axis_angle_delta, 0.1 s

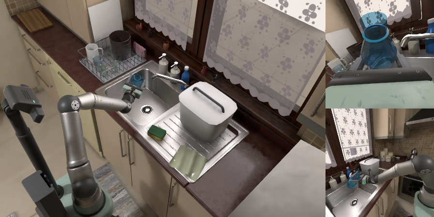R 643 343 176, 85 53 4, 52 -81 -26, 75. Camera -153 -672 1363, 47 47 -75, 73 -68 4

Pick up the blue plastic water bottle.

position: 0.9 4.7 -0.2; rotation: 0.81 -0.48 0.33 9.6; gripper: 6.5
